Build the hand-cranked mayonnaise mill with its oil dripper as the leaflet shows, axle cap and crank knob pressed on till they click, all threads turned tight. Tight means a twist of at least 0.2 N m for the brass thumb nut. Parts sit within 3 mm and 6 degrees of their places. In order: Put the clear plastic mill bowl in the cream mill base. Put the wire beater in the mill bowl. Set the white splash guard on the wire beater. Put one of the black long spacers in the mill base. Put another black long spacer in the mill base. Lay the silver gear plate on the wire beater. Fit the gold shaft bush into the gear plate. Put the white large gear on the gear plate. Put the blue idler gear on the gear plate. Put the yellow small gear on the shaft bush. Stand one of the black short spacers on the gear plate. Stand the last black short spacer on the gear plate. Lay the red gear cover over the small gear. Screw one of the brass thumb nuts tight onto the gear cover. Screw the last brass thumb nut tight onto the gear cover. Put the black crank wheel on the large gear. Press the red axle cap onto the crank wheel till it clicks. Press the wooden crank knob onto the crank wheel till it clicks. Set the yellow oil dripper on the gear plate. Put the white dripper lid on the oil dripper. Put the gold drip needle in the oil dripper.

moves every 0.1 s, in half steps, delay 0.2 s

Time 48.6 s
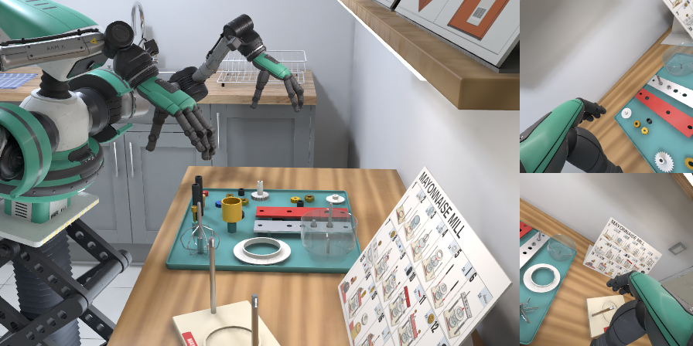C521 R459587513499600499596500473096t515488623i521606624m504606625r487607622l472604602e359551483 L508596632500600499404501527096t515512623i521394624m504394625r487393622l472396602e444597696

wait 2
Ri501500500r500489501l500498501
Ri502500500m501500500r500458494l502476507
Ri502500500m502500500r502437467l506446496
Rm502500500r503450448l507439468
Rl505462455
Rl501489465
Rl500500486
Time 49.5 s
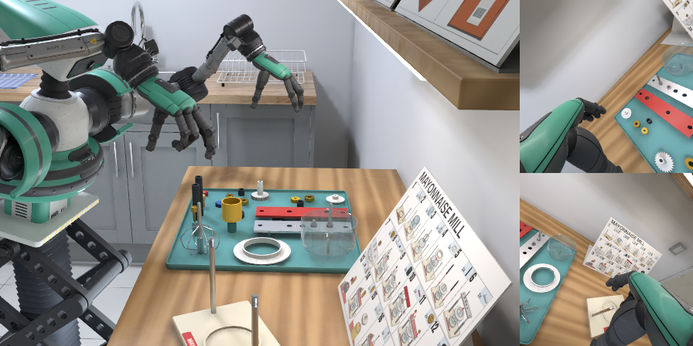C521 R459587513499600499596500473096t515488623i523605624m506606625r489543590l477549597e359551483 L508596632500600499404501527096t515512623i521394624m504394625r487393622l472396602e444597696

Ri500498501r500501495l500501494
Rt500506501i500491501m500494500 L504496510500504500500
Rt500511501i500486501m500488500 L509490525500512500500
Rt500511501i501488500m500488500r500500499 L516482548500520500500
Rt500512500i501490500m500488500 L522476566500528500500
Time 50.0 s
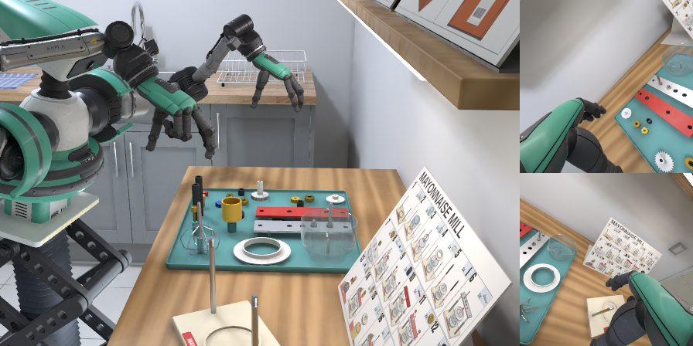C521 R459587513499600499596500473096t515488623i523604625m506606625r490540568l478538561e359551483 L508596632500600499404501527096t515512623i521394624m504394625r487393622l472396602e444597697

Rt500513500i500489500m500488500 L527474575500532500500
Rt500513500i500489500m500488500 L527474575500532500500
Rt500513500i500489500m500488500 L523476565500528500500
Rt500511500i500488500m500488500 L516482548500520500500
Rt500510500i500488500m500488500 L510488526501512499500
